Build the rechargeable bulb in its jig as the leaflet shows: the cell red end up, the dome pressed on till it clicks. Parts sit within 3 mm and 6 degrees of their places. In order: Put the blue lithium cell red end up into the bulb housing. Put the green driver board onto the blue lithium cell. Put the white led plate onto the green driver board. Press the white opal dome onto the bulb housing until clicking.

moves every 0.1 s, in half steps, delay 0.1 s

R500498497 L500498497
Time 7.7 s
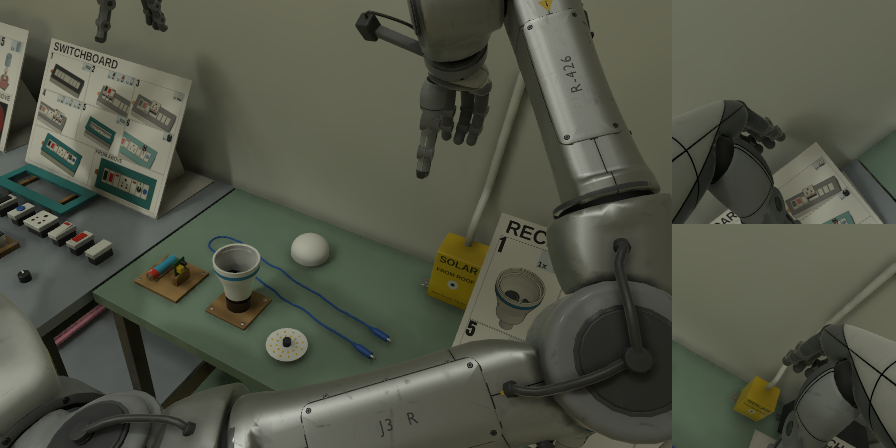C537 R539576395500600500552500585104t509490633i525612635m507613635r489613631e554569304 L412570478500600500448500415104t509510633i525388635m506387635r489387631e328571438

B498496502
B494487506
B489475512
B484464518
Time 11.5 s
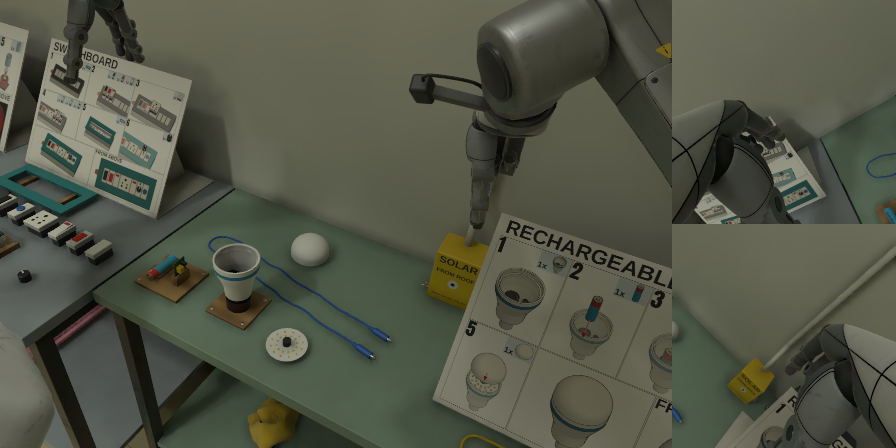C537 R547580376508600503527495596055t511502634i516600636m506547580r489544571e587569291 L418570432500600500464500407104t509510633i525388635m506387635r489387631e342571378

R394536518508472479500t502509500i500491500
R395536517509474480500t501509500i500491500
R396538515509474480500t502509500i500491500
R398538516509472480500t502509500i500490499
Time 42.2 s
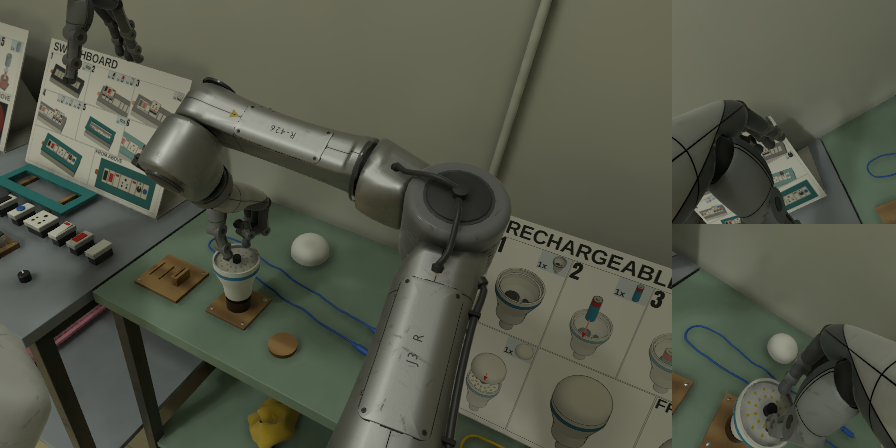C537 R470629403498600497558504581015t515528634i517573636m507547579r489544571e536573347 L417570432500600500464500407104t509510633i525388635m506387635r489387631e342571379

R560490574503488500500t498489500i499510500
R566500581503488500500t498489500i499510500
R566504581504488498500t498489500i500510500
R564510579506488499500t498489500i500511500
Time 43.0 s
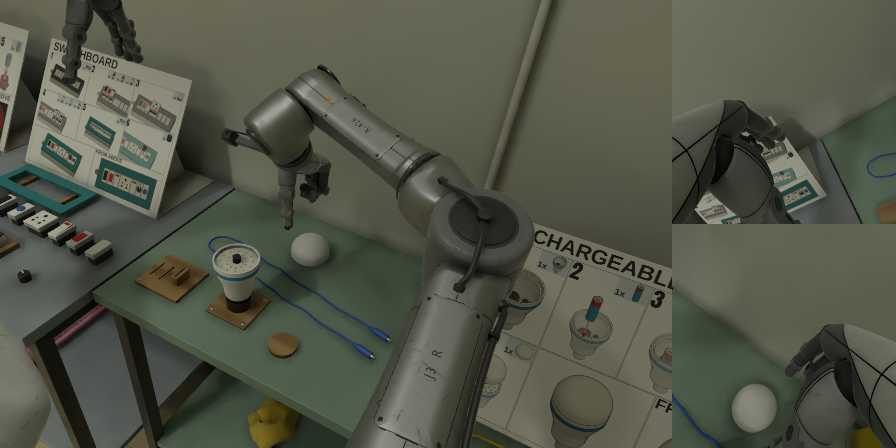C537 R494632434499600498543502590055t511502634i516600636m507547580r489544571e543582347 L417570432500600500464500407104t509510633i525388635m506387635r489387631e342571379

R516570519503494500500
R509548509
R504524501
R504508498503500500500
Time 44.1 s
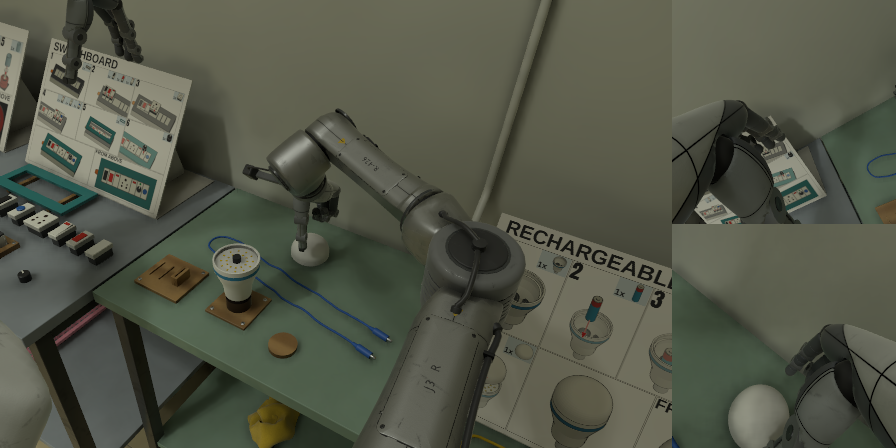C537 R499647440500600500538500592056t511502634i516601636m507547580r489544571e545592348 L417570432500600500464500407104t509510633i525388635m506387635r489387631e342571378

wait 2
R501518496
R501540496t500499500
R501546498t500502500i500497500
R501538498
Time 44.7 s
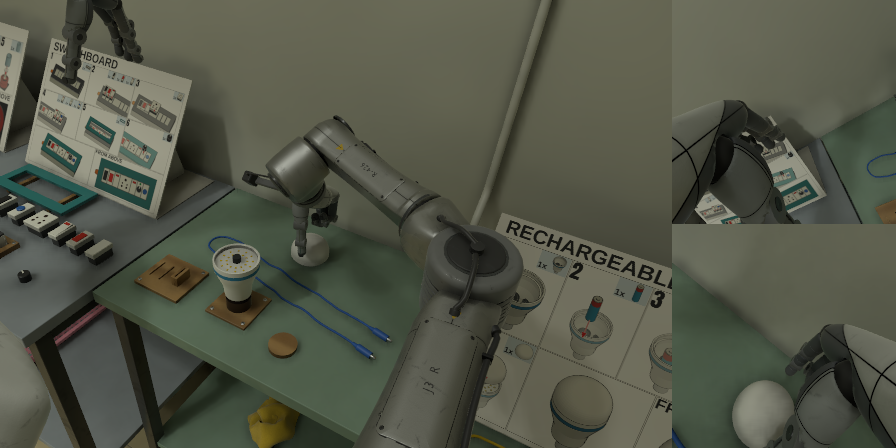C537 R498650440500600500539500592056t511502634i516601636m507547580r489544571e545594348 L417570432500600500464500407104t509510633i525388635m506387635r489387631e342571378

R501520498i500497500
Rt500502500i500497500
R501498496i500497500
Ri500497500
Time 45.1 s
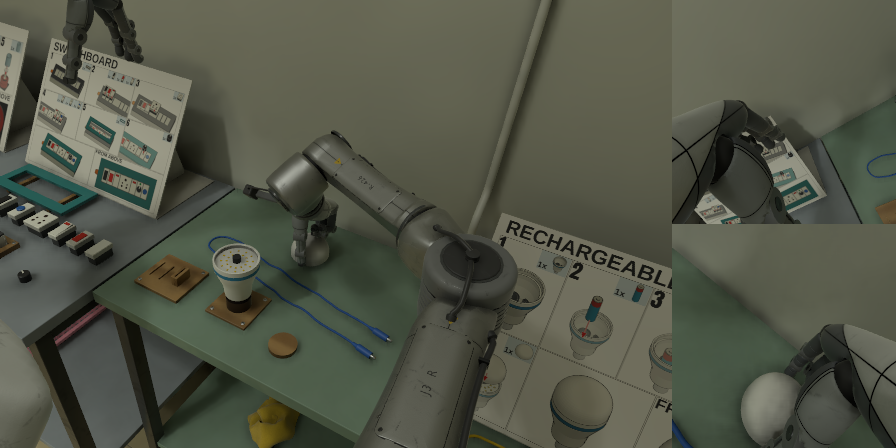C537 R498657440500600500538500592052t511504634i516597636m507547580r489544571e544597349 L417570432500600500464500407104t509510633i525388635m506387635r489387631e342571378

Rt500502500i500497500
Ri500497500
Ri500496500
Rt500502500i500501500
Rt500506500i501493500r500500499
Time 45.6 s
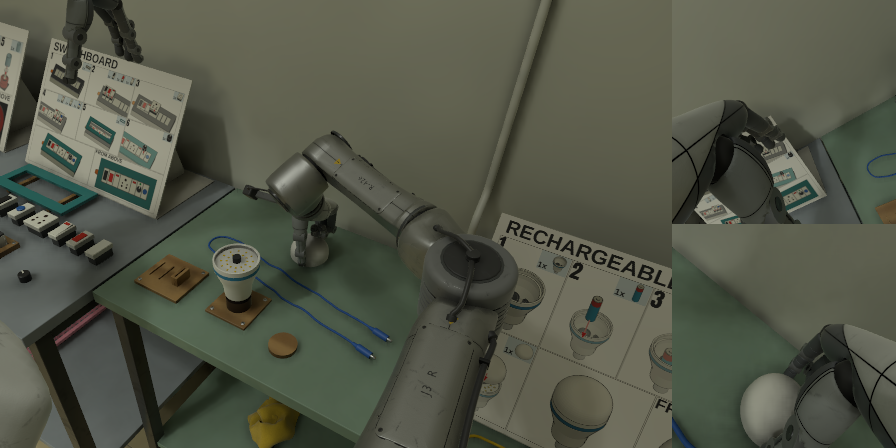C537 R498657440500600500538500592048t511505634i516593636m507547580r489544571e545597349 L417570432500600500464500407104t509510633i525388635m506387635r489387631e342571378

Rt501523499i502477498m500500497r500500497
Rt503538494i504461492
Rt503543492i504459490m500500496r500500497
Rt503545490i504458488m500500497r500500497
Rt504544490i504458488m500500497r500500497
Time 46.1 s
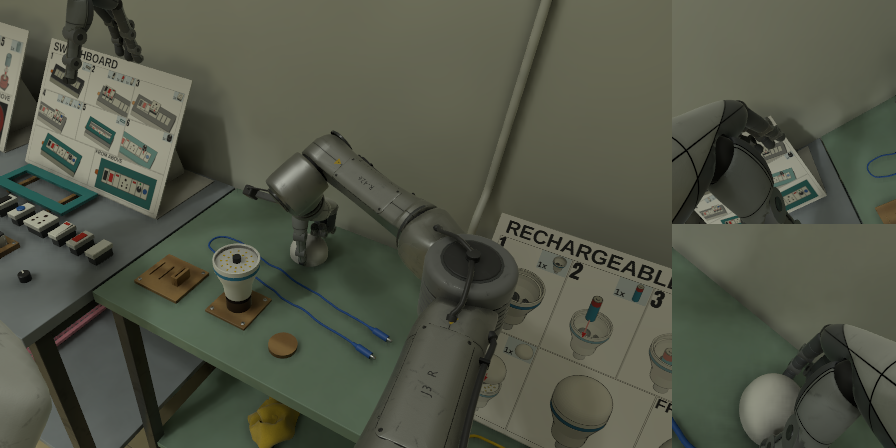C537 R498657440500600500538500592042t512509634i517589636m507547577r489544568e545597349 L417570432500600500464500407104t509510633i525388635m506387635r489387631e342571378

Rt503543490i504458488m500500497r500500497
Rt503543490m500500497r500501497
Rt503542490m500500497r500501497
Rt503542490m500500497r500501497
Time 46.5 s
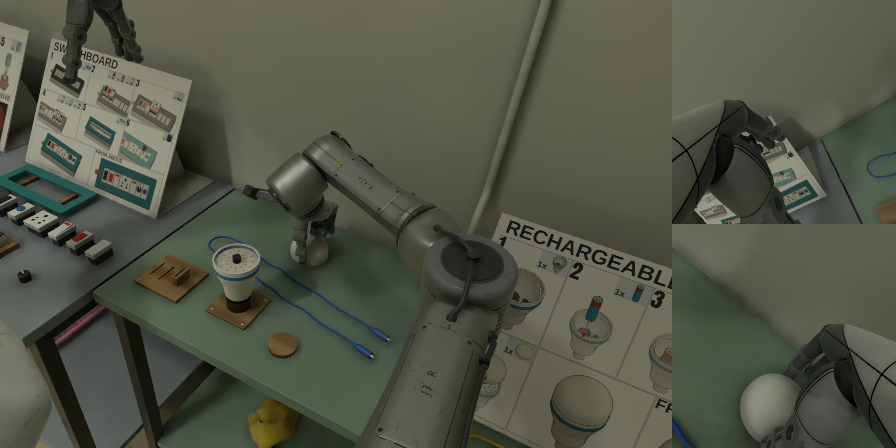C537 R498657440500600500538500592040t512511634i516588635m507547573r489544564e545597349 L417570432500600500464500407104t509510633i525388635m506387635r489387631e342571378

Rt503542490m500500497
R501496498t503542490m500501498r500501498
R501478496t503542490m500501498
R497458490t503542490m500501499r500501499
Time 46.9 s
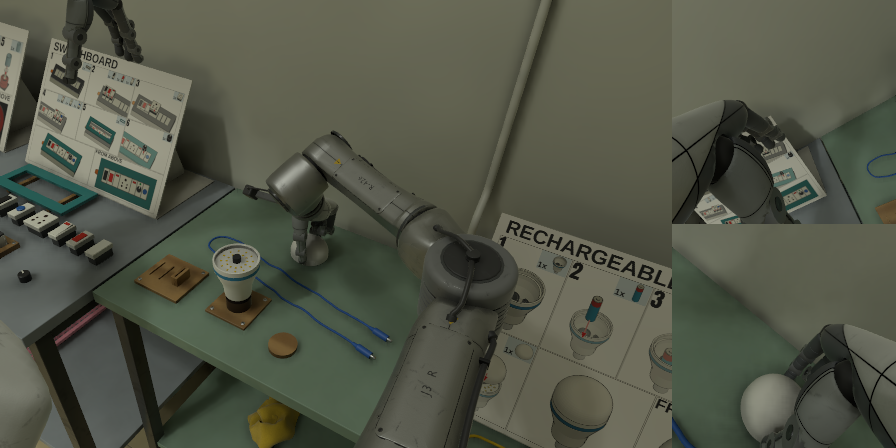C537 R498657440500600500538500592041t512511634i515588635m507547569r489546561e545597349 L417570432500600500464500407104t509510633i525388635m506387635r489387631e342571378

R485440477t503542490
R473430462t503542490
R466424451t503542490
R460418445t502542490
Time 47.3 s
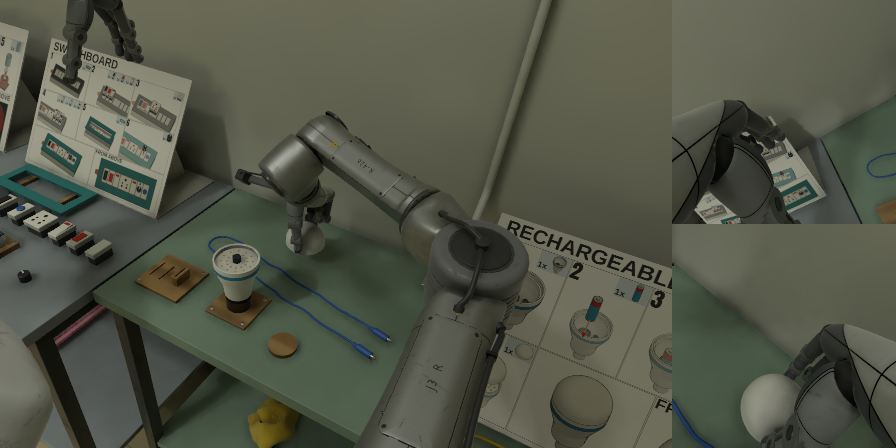C537 R495646436500600501538500592041t512511634i515588635m507548568r489546560e545590347 L417570432500600500464500407104t509510633i525388635m506387635r489387631e342571378

R458420441t502542490
R456426437t502542490
R449444430t502542490
R442466420t502542490
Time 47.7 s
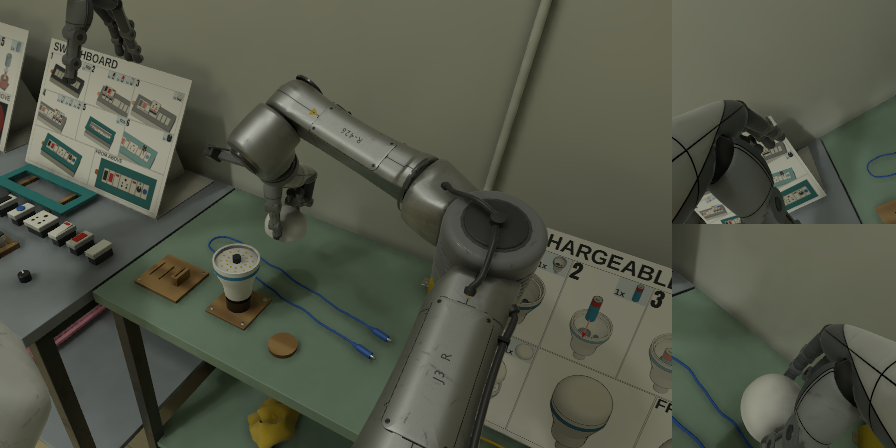C537 R486629424500600501539499592041t512511634i515588635m507548568r489546560e545579345 L417570432500600500464500407104t509510633i525388635m506387635r489387631e342571378

R440486419t502542490e482488505
R442500422t502542490
R455506436t501542490
R469504454t501542490
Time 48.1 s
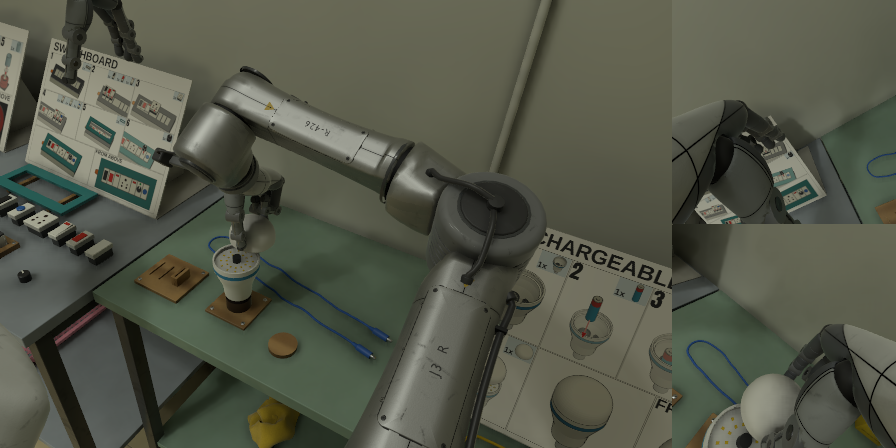C537 R475625410500600501539499592041t512511634i515588635m507548568r489546560e542574345 L417570432500600500464500407104t509510633i525388635m506387635r489387631e342571379

R485502477t501542490
R496500492t501542490
Rt501542490
Rt501543490
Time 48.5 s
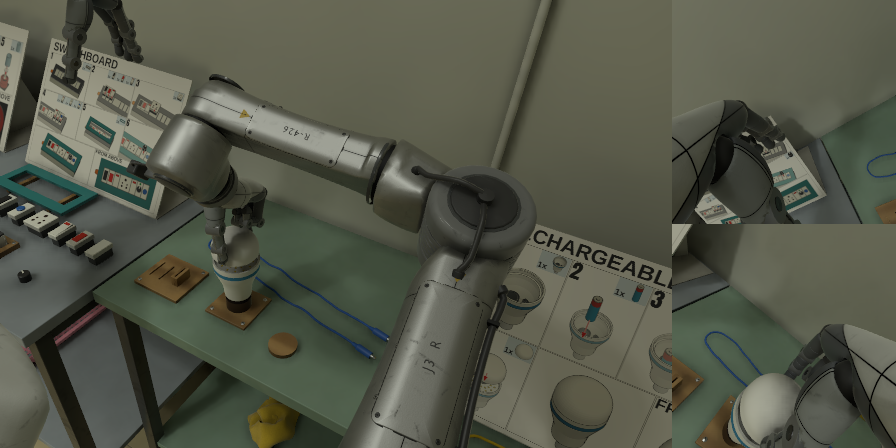C537 R469626402500600500539500592042t512510634i515589635m507548568r489546560e540573345 L417570432500600500464500407104t509510633i525388635m506387635r489387631e342571379

R500500497t501543490
R501510498t501543490
R503520500t501544490
R503524500t501544490
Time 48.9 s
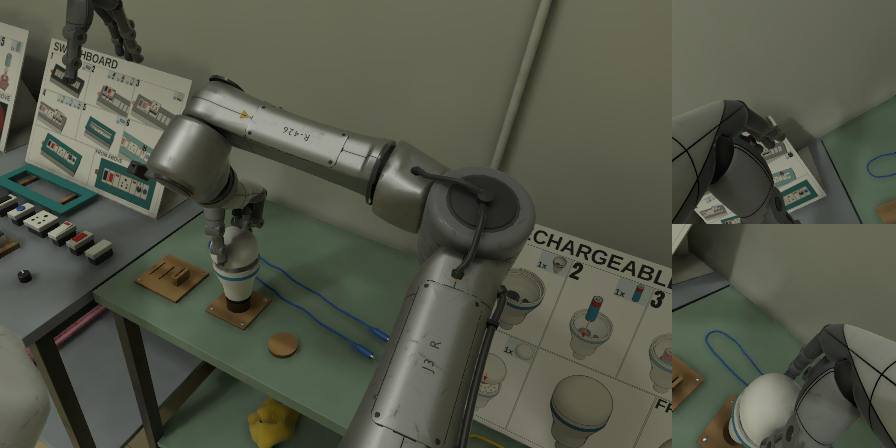C537 R469628402500600500538500592043t512509634i515589635m507548568r489546560e540574346 L417570432500600500464500407104t509510633i525388635m506387635r489387631e342571379

R501524498499500502500t501545490
R501522496t501544490
R501530496t500544490
R501530498t504544490
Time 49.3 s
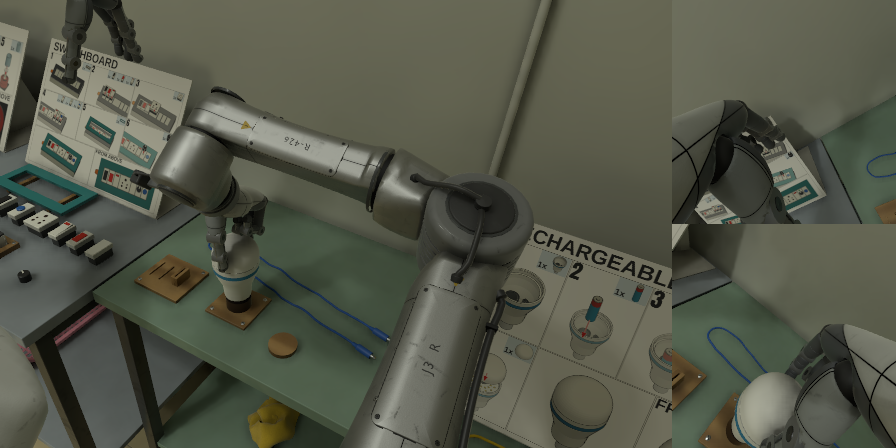C537 R469631402499600500538500592044t512509634i515591635m507548568r489546560e541576346 L417570432500600500464500407104t509510633i525388635m506387635r489387631e342571379

R503526500t504544490
R503516500t503544490
R503504500498500499500t503544490
R502496497t503544490
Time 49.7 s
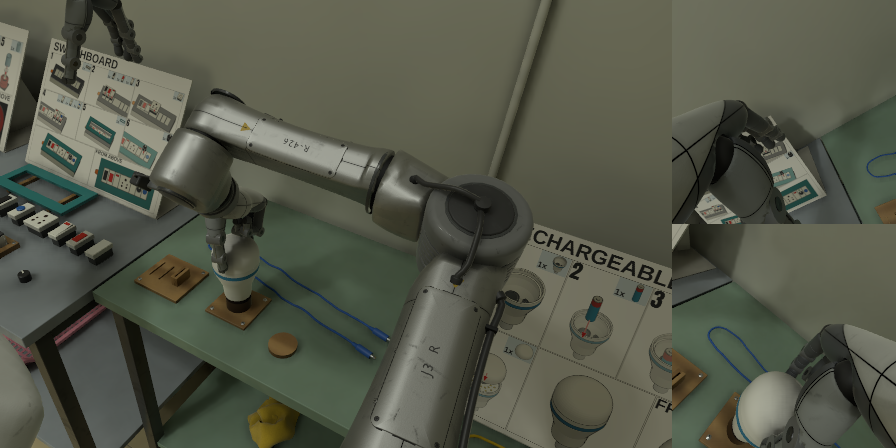C537 R469631402499600500538500592044t512509634i515591635m507548568r489546560e541576346 L417570432500600500464500407104t509510633i525388635m506387635r489387631e342571379

R501490496t503544490
R501488496t503544490
Rt504543490
Rt504543490
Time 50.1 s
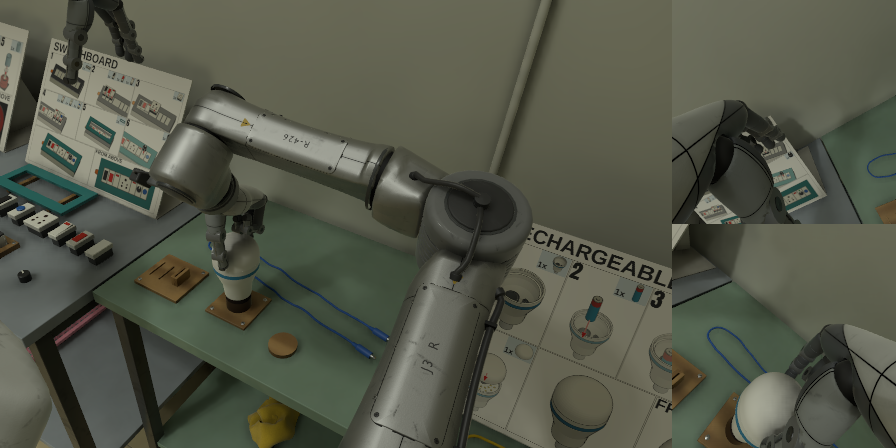C537 R469630402500600499538501592044t512509634i515591635m507548568r489546560e540575346 L417571433500600500464500407104t509510633i525388635m506387635r489387631e342571379

Rt504543490
Rt502533495i504466494
R502502497t500511500i501488500
R502508497t500500499i500501500
Rt500500499
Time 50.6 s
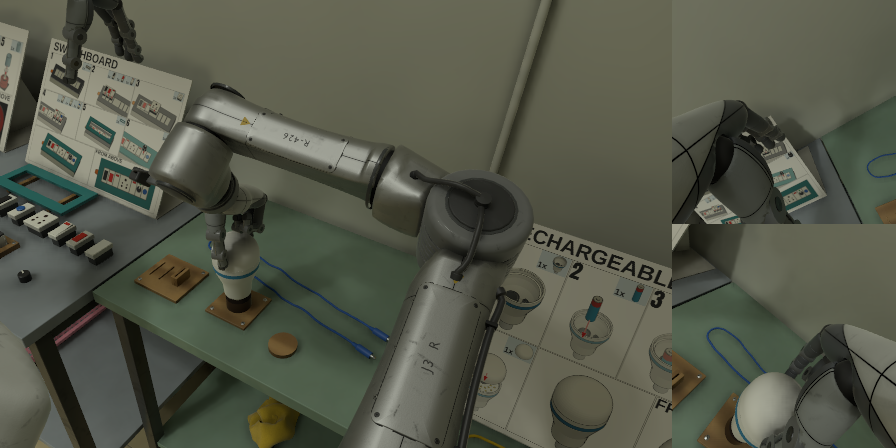C537 R469630402500600500538500592045t512508634i515591635m507548568r489546560e540575346 L417570432500600500464500407104t509510633i525388635m506387635r489387631e342571379

Rt500501500i500501500
Rt500500501
Rt500498501i500502500
Rt499495500i500505500m500499504r500499503
R501496498t499493499i501508500m500499507r500499506
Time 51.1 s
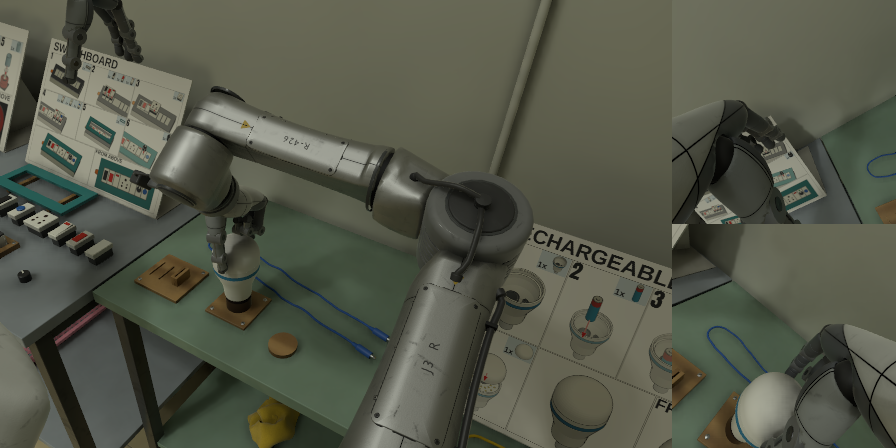C537 R469631402500600500538500592050t511505634i515595635m507548568r489546560e540575346 L417570432500600500464500407104t509510633i525388635m506387635r489387631e342571379

R502476497t499496500i501505501m500498508r500499506
R501454496m500500507r500499506
R496438485t500501500m500500505r500499505
R491432471t500501500r500499504
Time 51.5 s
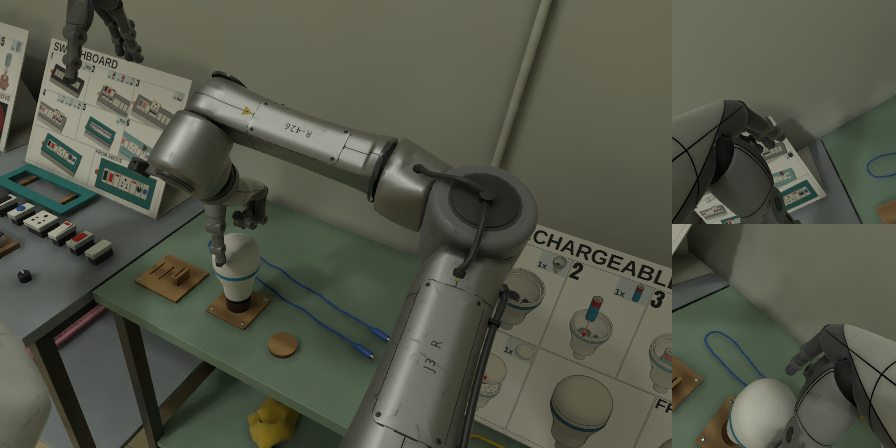C537 R469624402500600500538500592057t510500634i516602636m507547578r489545568e540573345 L417570432500600500464500407104t509510633i525388635m506387635r489387631e342571379

R483430454r500499502
R477434439
R480448445
R487466459
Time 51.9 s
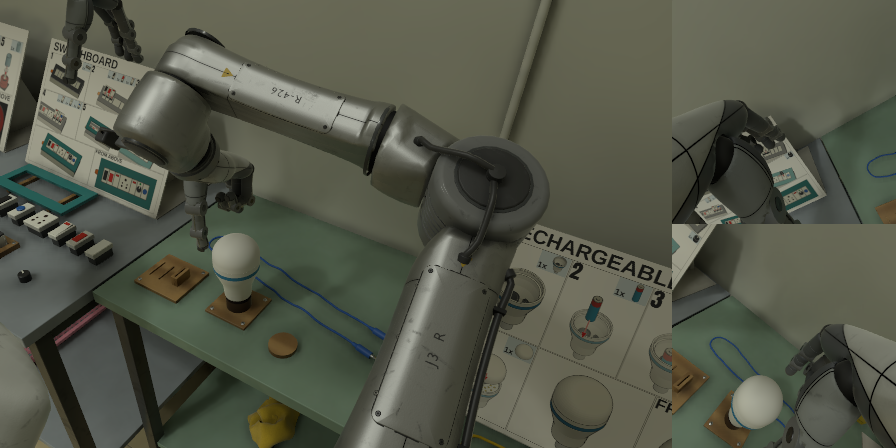C537 R465611393500600500538500592056t511501634i516601636m507547580r489544571e539564342 L417570432500600500464500407104t509510633i525388635m506387635r489387631e342571379

R495482479
hold
hold
R500500497
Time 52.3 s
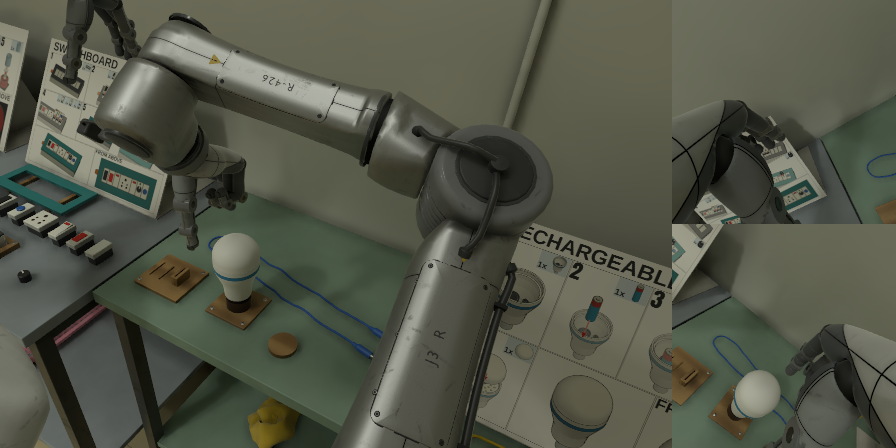C537 R464607388500600500538500592056t511501634i516601636m507547580r489543571e538560341 L417570432500600500464500407104t509510633i525388635m506387635r489387631e342571379

hold
hold
hold
hold
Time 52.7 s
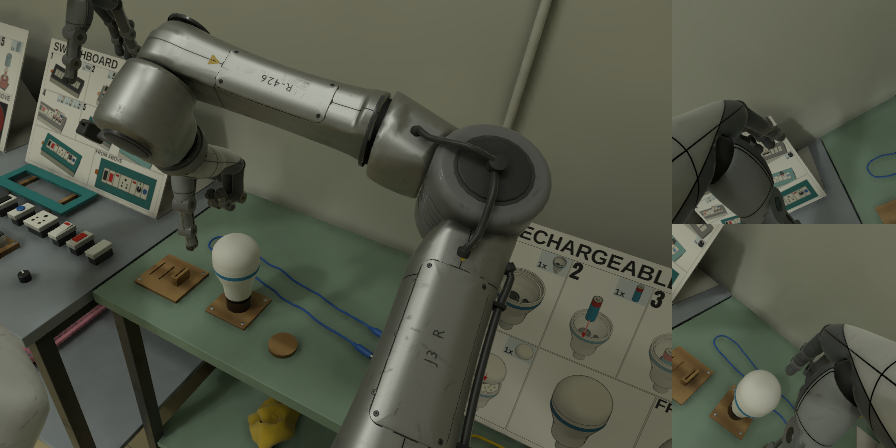C537 R463607388500600500538500592056t511501634i516601636m507547580r489543571e537560341 L417570432500600500464500407104t509510633i525388635m506387635r489387631e342571379

hold
hold
hold
hold
